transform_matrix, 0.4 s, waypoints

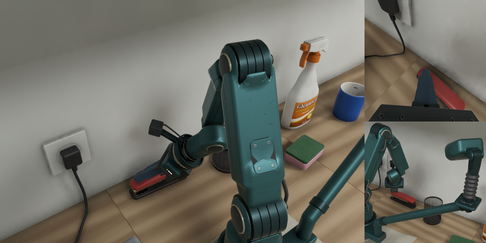R 290 52 57, 58 39 -72, 56 -83 0, 0. Camera -190 283 641, 63 -46 -63, -58 -81 1
matrix: 0.594 0.562 0.575 0.290 0.404 -0.827 0.391 0.052 0.696 0.001 -0.718 0.057; gripper: 0.000

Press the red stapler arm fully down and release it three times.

matrix: 0.597 0.562 0.573 0.289 0.405 -0.827 0.390 0.049 0.693 -0.001 -0.721 0.066
